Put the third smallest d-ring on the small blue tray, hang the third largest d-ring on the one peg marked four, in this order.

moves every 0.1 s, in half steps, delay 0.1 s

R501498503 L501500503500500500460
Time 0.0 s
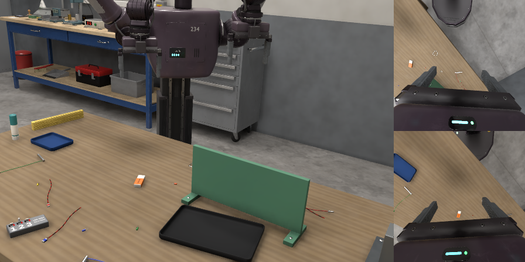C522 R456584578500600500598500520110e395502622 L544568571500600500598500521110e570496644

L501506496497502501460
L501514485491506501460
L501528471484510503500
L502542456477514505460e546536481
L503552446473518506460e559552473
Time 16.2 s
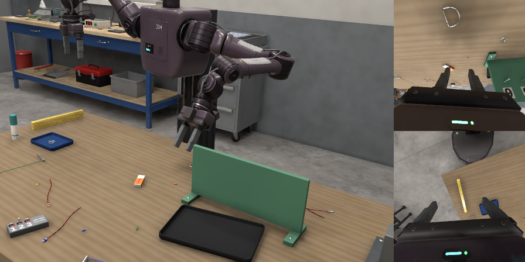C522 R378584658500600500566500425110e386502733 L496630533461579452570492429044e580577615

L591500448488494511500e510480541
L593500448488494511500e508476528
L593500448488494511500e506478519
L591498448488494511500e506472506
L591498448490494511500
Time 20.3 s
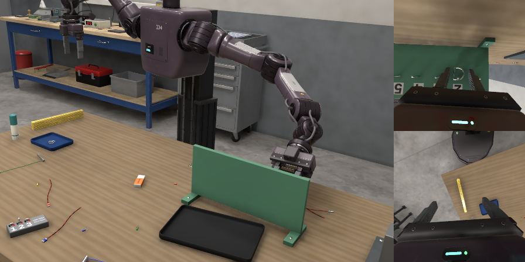C522 R378584658500600500566500425110e387503733 L556631473451547426582495443044e573576597

L501496504
hold
hold
L501496504500500500494
L503492509
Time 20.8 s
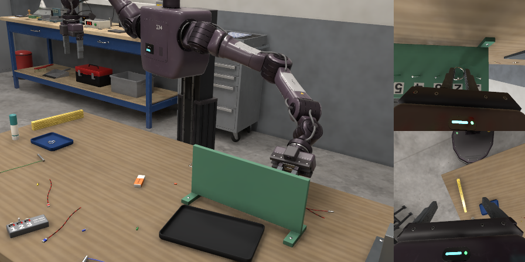C522 R378584658500600500566500425110e387503733 L556631473451547426582496443025e574576597

L508486515
L517488531500498500500
L520494547
L500496557
L471496562
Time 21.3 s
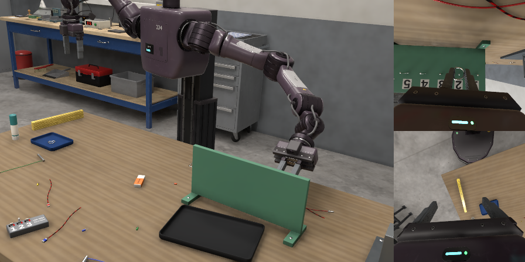C522 R378584658500600500566500425110e387503733 L560629480452547426583495444025e577576604

L447498560
L429498555
L424498545500502500500
L432498533
L453498508
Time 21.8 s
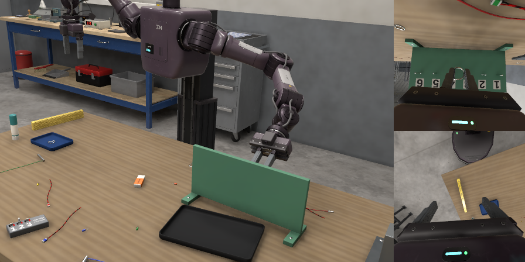C522 R378584658500600500566500425110e387503733 L543629494452547426582495443025e580579619

L475498487e493512483
L489500488e494508485
hold
hold
hold
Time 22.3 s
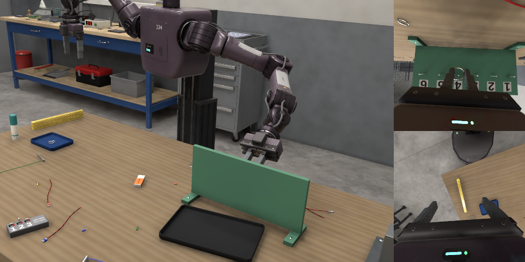C522 R378584658500600500566500425110e386502733 L538629493452547426582496443025e579581618

hold
hold
hold
L501496503
hold
hold
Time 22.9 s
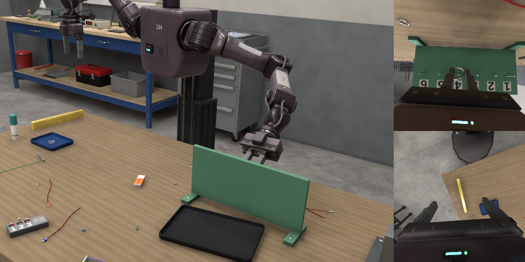C522 R378584658500600500566500425110e386502733 L538629493452547426582495443025e579581618

hold
L492498493
L485500482
L481500475
L483500475
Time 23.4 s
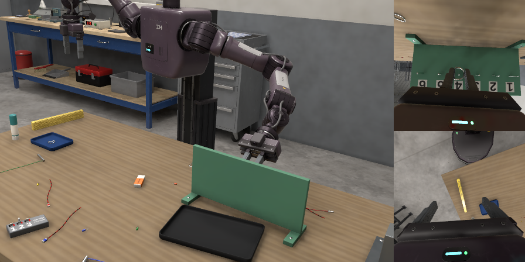C522 R378584658500600500566500425110e386502733 L536629490451547426582495443025e579581616

L487504483
L492508491
L496504499
hold
hold
L501498503498500499520
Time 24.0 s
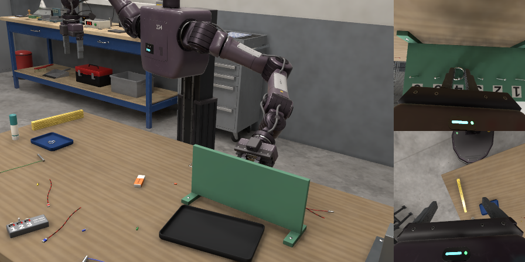C522 R378584658500600500566500425110e386502733 L533631486452547426582495443025e577582611

hold
hold
L499498504
hold
hold
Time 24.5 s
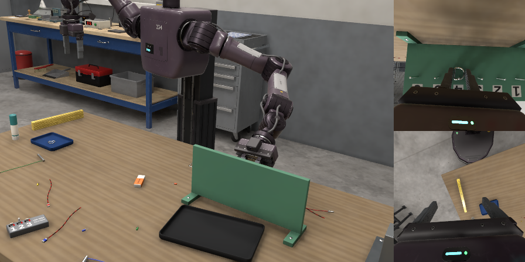C522 R378584658500600500566500425110e386502733 L533631486452547426582495443036e577582611

hold
hold
L506498508
L512498521
L520496534
L528492543
